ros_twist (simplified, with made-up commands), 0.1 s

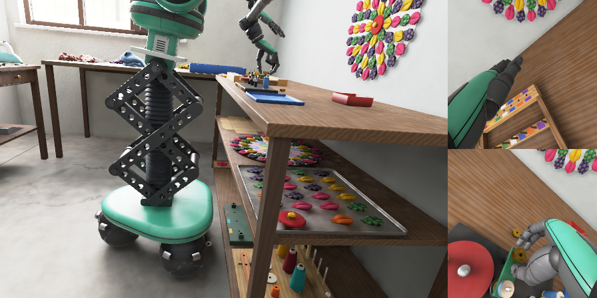R 429 86 886, 0 0 -100, 100 2 0, 32, tips 14 24 125, 24 71 125, 6 71 125, -10 42 57, -22 41 52. L 471 392 1053, 0 0 -100, -100 0 0, 29, tips 56 -104 74, 27 -143 97, 5 -153 102, -18 -145 97, -39 -121 88. Base. Camera 145 -1160 916, 10 94 -31, 99 -7 9

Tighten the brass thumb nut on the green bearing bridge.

right_twist: {linear: {x: 0.008, y: 0.009, z: 0.004}, angular: {x: 0.00, y: 0.00, z: 0.00}}
right_gripper: {position: 0.034}
right_thumb: {thumb_x: 0.000, thumb_y: 0.000, thumb_z: 0.000}
right_index: {index_x: 0.000, index_y: 0.000, index_z: 0.000}
right_middle: {middle_x: 0.000, middle_y: 0.000, middle_z: 0.000}
right_ring: {ring_x: 0.001, ring_y: 0.003, ring_z: -0.011}
right_little: {little_x: 0.008, little_y: -0.024, little_z: 0.009}
left_twist: {linear: {x: 0.000, y: 0.000, z: 0.000}, angular: {x: 0.00, y: 0.00, z: 0.00}}
left_gripper: {position: 0.030}
left_thumb: {thumb_x: 0.000, thumb_y: 0.000, thumb_z: 0.000}
left_index: {index_x: 0.000, index_y: 0.000, index_z: 0.000}
left_middle: {middle_x: 0.000, middle_y: 0.000, middle_z: 0.000}
left_ring: {ring_x: 0.000, ring_y: 0.000, ring_z: 0.000}
left_little: {little_x: 0.000, little_y: 0.000, little_z: 0.000}
cmd_vel: {linear: {x: 0.000, y: 0.000}, angular: {z: 0.00}}
